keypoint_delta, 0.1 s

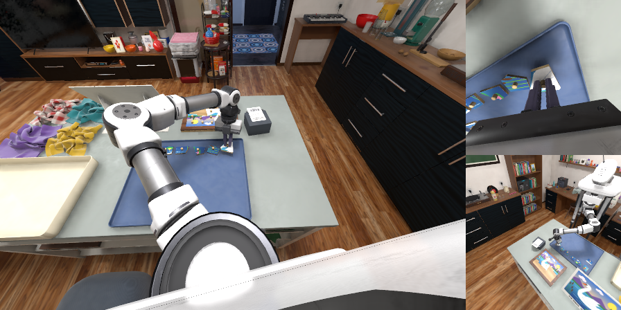R -24 556 486, -6 97 -24, 97 0 -23, 10. Base. Camera 612, 0 80 60, 100 0 0

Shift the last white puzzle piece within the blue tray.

R502516509510500500490500504 B500500500
